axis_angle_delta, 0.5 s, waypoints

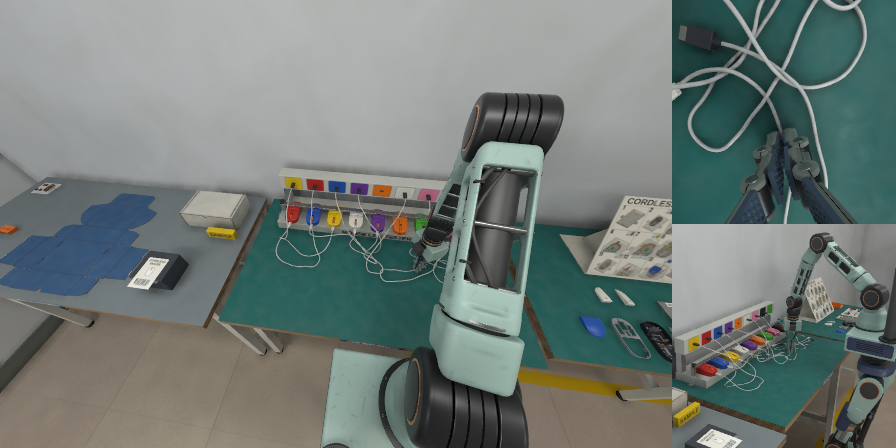R 467 -102 20, 2 -4 -100, -88 -48 0, 3. Base. Camera -3 146 770, 64 9 -76, 14 -99 0

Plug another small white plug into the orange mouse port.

position: -1.9 9.2 0.5; rotation: -0.03 0.01 -1.00 7.2; gripper: 0.0
base: 0.0 0.0 0.0
